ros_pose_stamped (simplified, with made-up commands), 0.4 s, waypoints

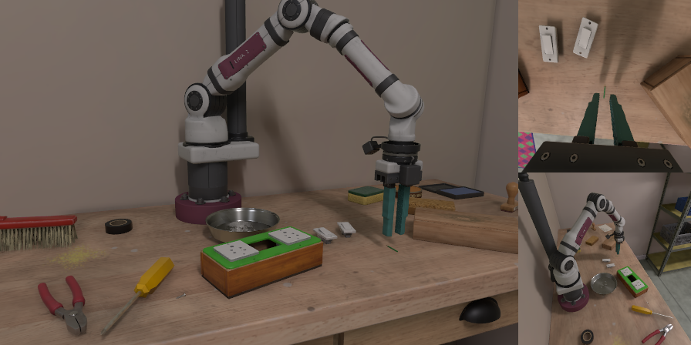R 386 248 923, -1 0 -100, 12 99 -1, 19. Camera 898 -316 1185, -87 45 -20, 46 89 0
pose: {position: {x: 0.3863, y: 0.2477, z: 0.9232}, orientation: {x: -0.059, y: -0.998, z: 0.003, w: 0.002}}
gripper: {position: 0.0190}

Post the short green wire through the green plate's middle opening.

pose: {position: {x: 0.3860, y: 0.2472, z: 0.8919}, orientation: {x: -0.065, y: -0.998, z: -0.001, w: 0.001}}
